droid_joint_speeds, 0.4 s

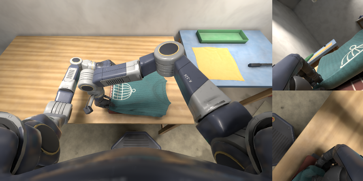R joints -23 80 -101 69 84 -79 5, 306 134 862, -2 -64 -76, 2 76 -65, 3, tips 14 42 123, 20 60 125, 3 60 125, -12 54 120, -27 56 109. L joints 35 42 -45 46 106 -89 -100, 524 125 863, 3 -65 -76, -4 76 -65, 2, tips 16 -34 123, 21 -51 126, 3 -50 127, -13 -47 122, -27 -49 110. Torso joints 593. Base. Head 0 62. Camera 98 1 1436, 47 0 -88, 0 -100 0

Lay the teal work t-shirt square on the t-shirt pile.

[-0.06, 0.01, 0.03, -0.07, 0.01, -0.02, -0.02, 0.99, 0.000, 0.000, 0.000, 0.000, 0.000, 0.000, 0.000, 0.000, 0.000, 0.000, 0.000, 0.000, 0.000, 0.000, 0.000, 0.02, 0.02, 0.01, -0.03, 0.00, -0.05, -0.01, 0.99, 0.000, 0.000, 0.000, 0.000, 0.000, 0.000, 0.000, 0.000, 0.000, 0.000, 0.000, 0.000, 0.000, 0.000, 0.000, 0.000, 0.000, 0.000, 0.000, 0.00, 0.00]
